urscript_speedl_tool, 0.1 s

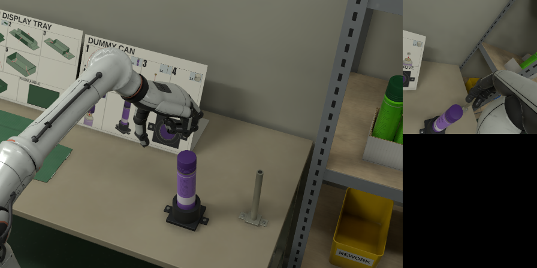R -62 1004 1038, -1 100 0, 89 1 45, 84, tips 22 14 176, 34 119 178, 8 119 178, -14 57 94, -31 56 84. Camera 1362, 2 70 72, 100 -3 0

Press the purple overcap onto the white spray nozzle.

halt
